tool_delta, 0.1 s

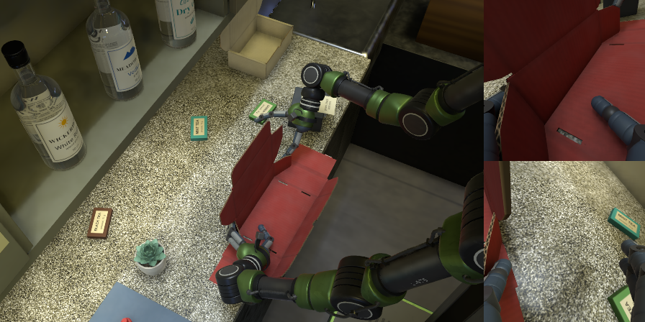R 94 1213 948, -73 65 -19, -54 -39 75, 126, tips 0 -73 146, 12 73 147, -12 73 147. L 16 1260 663, -12 33 94, 94 33 0, 64, tips 0 41 145, 12 -40 146, -12 -40 146. Base. Camera 1287, 0 82 58, 100 0 0

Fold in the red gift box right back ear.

R495482494496491520477t500519505i500485504m500485504 L493504502501498503503t500507501i500505500m500500500 B500500500
